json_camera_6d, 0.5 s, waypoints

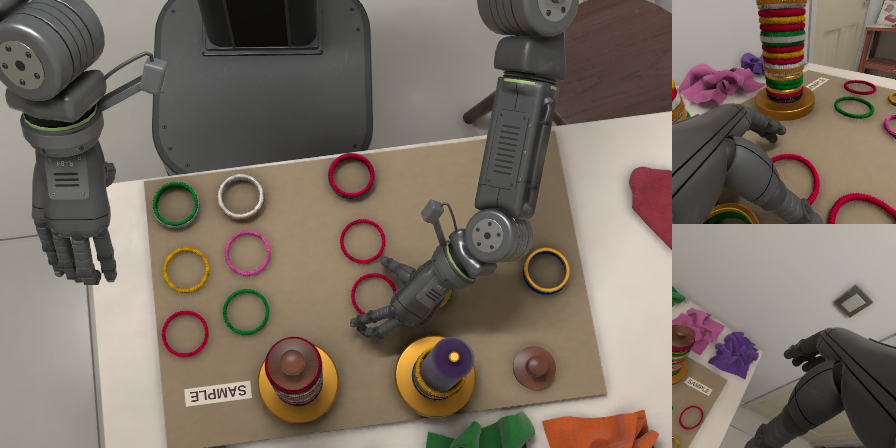R -213 -2 930, -1 25 97, 2 97 -25, 81, tips 13 -10 103, 18 89 104, 3 90 105, -11 90 102, -24 88 86. L 51 93 1358, -60 0 80, 39 -88 29, 81, tips 12 8 104, 20 -87 105, 5 -88 106, -9 -34 55, -18 -33 50. Camera 1370, 1 -25 -97
{"right": {"position": [-0.213, -0.002, 0.930], "rotation": [1.000, -0.014, 0.012, 0.017, 0.968, -0.249], "gripper": 0.081, "thumb": [0.013, -0.010, 0.103], "index": [0.018, 0.089, 0.104], "middle": [0.003, 0.090, 0.105], "ring": [-0.011, 0.090, 0.102], "little": [-0.024, 0.088, 0.086]}, "left": {"position": [0.051, 0.093, 1.358], "rotation": [-0.697, -0.484, -0.529, 0.386, -0.875, 0.292], "gripper": 0.081, "thumb": [0.012, 0.008, 0.104], "index": [0.020, -0.087, 0.105], "middle": [0.005, -0.088, 0.106], "ring": [-0.009, -0.034, 0.055], "little": [-0.018, -0.033, 0.050]}}

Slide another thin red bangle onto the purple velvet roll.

{"right": {"position": [-0.212, -0.003, 0.930], "rotation": [1.000, -0.014, 0.012, 0.017, 0.968, -0.250], "gripper": 0.081, "thumb": [0.013, -0.010, 0.103], "index": [0.018, 0.089, 0.104], "middle": [0.003, 0.090, 0.105], "ring": [-0.011, 0.090, 0.102], "little": [-0.024, 0.088, 0.086]}, "left": {"position": [0.051, 0.097, 1.368], "rotation": [-0.698, -0.484, -0.528, 0.386, -0.875, 0.292], "gripper": 0.061, "thumb": [0.012, -0.001, 0.105], "index": [0.020, -0.080, 0.106], "middle": [0.005, -0.079, 0.105], "ring": [-0.009, -0.033, 0.055], "little": [-0.017, -0.033, 0.050]}}
